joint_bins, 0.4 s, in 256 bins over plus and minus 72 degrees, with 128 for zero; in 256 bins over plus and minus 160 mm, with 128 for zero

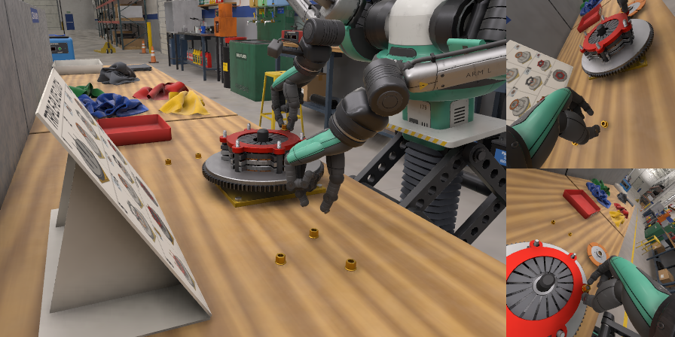R joints 128 8 -116 110 107 -98 170, 376 -41 121, -1 1 -100, 16 -99 -1, 9, tips 15 30 125, 15 64 125, 7 44 74, -10 40 66, -21 39 60. L joints 116 77 -121 110 113 -44 -39, 468 258 63, -1 -1 -100, -52 86 0, 11, tips 15 -29 125, 15 -66 125, 6 -43 74, -10 -40 66, -22 -39 59. Torso joints 229. Base. Camera 796 820 342, -35 -88 -32, -93 37 -1

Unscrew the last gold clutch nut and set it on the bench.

128 128 128 129 127 128 127 2 128 133 128 128 125 129 128 128 128 128 128 128 128 128 128 128 128 128 128 128 128 128 27 128 128 128 128 128 128 128 128 128 128 128 128 128 128 128 128 128 128 128
